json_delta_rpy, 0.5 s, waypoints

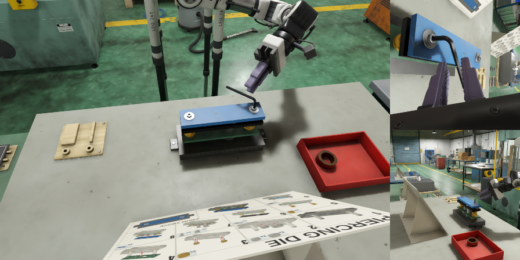R 716 112 171, 55 -67 -50, 26 -43 86, 18. Base. Camera 1155 -94 568, -62 8 -78, 13 99 -1

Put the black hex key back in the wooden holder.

{"arm": {"position": {"x": 5.1, "y": -21.3, "z": -9.6}, "rotation": {"roll": 0.3, "pitch": -0.2, "yaw": 4.3}}, "base": {"forward": -0.2, "left": 0.0, "turn_left": 0.0}}
